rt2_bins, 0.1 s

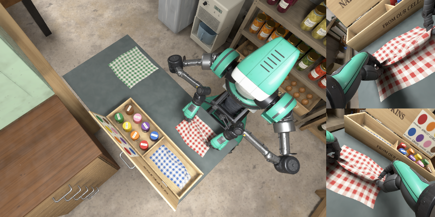R 470 -105 58, 0 15 -99, 100 1 0, 0, tips 16 39 124, 16 55 124, 7 44 67, -10 42 59, -21 41 53. L 464 72 15, -4 -14 -99, -100 5 3, 0, tips 16 -53 121, 16 -68 124, 6 -43 69, -10 -41 61, -21 -40 55. Base. Camera 915 39 1264, -29 -24 -93, -73 68 5

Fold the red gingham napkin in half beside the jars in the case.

0 128 128 128 128 128 128 255 128 128 128 128 128 128 128 128 128 128 128 128 128 128 128 128 128 128 128 128 128 255 128 128 128 128 128 128 128 128 128 128 128 128 128 128 128 128 128 128
